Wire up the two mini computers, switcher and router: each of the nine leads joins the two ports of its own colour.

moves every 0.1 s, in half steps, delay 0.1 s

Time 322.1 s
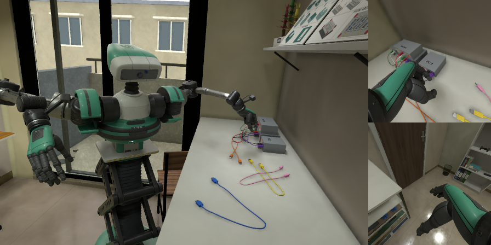C517 R417589412546588510520500402096t515488623i521606624m504606625r487607622l472604602e327552488 L603605574527593474431500428015t515474624i515431625m506457574r490460566l479461560e513563633

L508520403512532511500
L510522419507534507500
L509530435503536503500
L509536452499538499500
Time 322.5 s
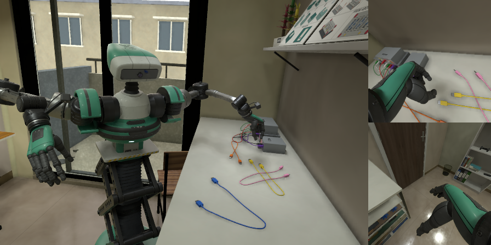C517 R417589412546588510520500402096t515488623i521606624m504606625r487607622l472604602e327552488 L604611554514596477415500447015t515474624i515431625m506457574r490460566l479461560e529563625

L508542461493538496500
L509548473488536495500e489510509
L508552483484534494500
L508554491479532494500
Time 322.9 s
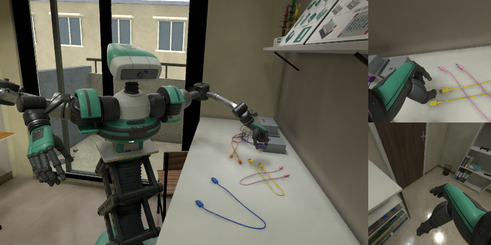C517 R417589412546588510520500402096t515488623i521606624m504606625r487607622l472604602e327552488 L606620546509595469404499472015t515474624i515431625m506457574r490460566l479461560e530564624

L506550497479528494500
L503530503487516496500
L500510503493506499500
hold
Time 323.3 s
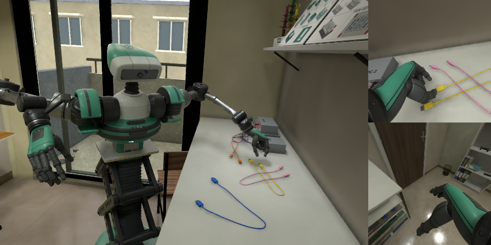C517 R417589412546588509520500402096t515488623i521606624m504606625r487607622l472604602e327552488 L607629544505590457401500489015t515474624i515431625m506457574r490460566l479461560e527565626

hold
L500520492
L499538483
L501542482501500501500
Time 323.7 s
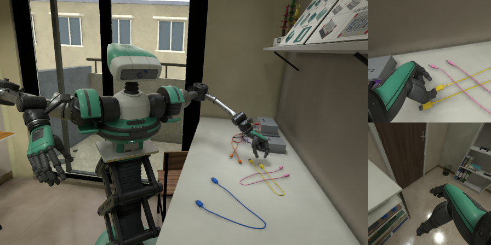C517 R417589412546588510520500402096t515488623i521606624m504606625r487607622l472604602e327552488 L607632543505590456401500489015t515474624i515431625m506457574r490460566l479461560e528565626

L501536484
L499530486
L500524489501498499500
L501516493
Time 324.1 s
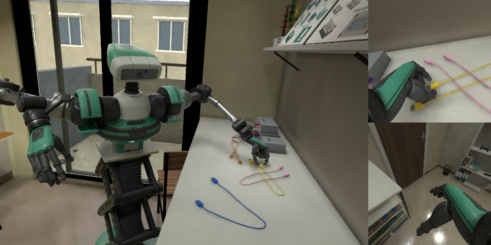C517 R417589412546588510520500402096t515488623i521606624m504606625r487607622l472604602e327552488 L607639540505590456401500489015t515474624i515431625m506457574r490460566l479461560e532567623

L501508496e503508500
Le500508500
L499502499
hold
